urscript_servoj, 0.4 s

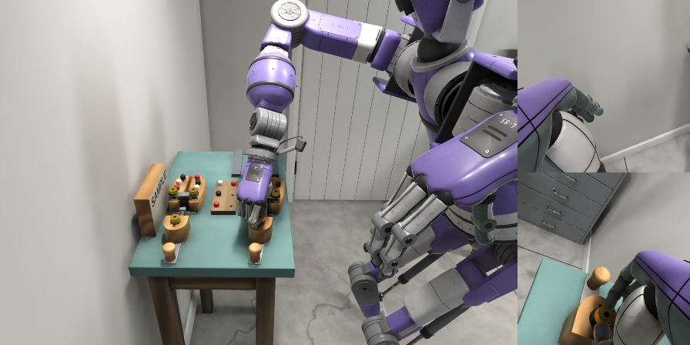R joints 137 16 -131 109 -113 17 -142, 445 66 47, 0 0 -100, 32 95 0, 7, tips 18 31 107, 18 63 108, 6 43 74, -10 40 65. L joints 130 120 -55 129 101 -92 21, 269 441 332, 0 0 -100, -98 -18 0, 96, tips 15 12 123, 21 -106 124, 4 -106 125, -13 -107 122. Torso joints 372. Base. Camera 438 709 573, 1 -85 -52, -100 -1 0
servoj([2.3899, 0.2849, -2.2918, 1.8954, -1.9737, 0.2915, -2.4760]) # right
rq_move(236) # right
set_thumb([0.018, 0.031, 0.107]) # right
set_index([0.018, 0.063, 0.108]) # right
set_middle([0.006, 0.043, 0.074]) # right
set_ring([-0.010, 0.040, 0.065]) # right
servoj([2.2719, 2.0940, -0.9597, 2.2490, 1.7678, -1.6047, 0.3664]) # left
rq_move(0) # left
set_thumb([0.015, 0.012, 0.123]) # left
set_index([0.021, -0.106, 0.124]) # left
set_middle([0.004, -0.106, 0.125]) # left
set_ring([-0.013, -0.107, 0.122]) # left
set_torso([0.372])
set_base([0.000, 0.000, 0.0000])

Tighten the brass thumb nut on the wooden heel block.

servoj([2.2404, 0.3729, -2.1045, 1.9777, -2.2600, 0.6079, -2.1329]) # right
rq_move(255) # right
set_thumb([0.018, 0.039, 0.103]) # right
set_index([0.020, 0.053, 0.103]) # right
set_middle([0.006, 0.043, 0.071]) # right
set_ring([-0.010, 0.040, 0.062]) # right
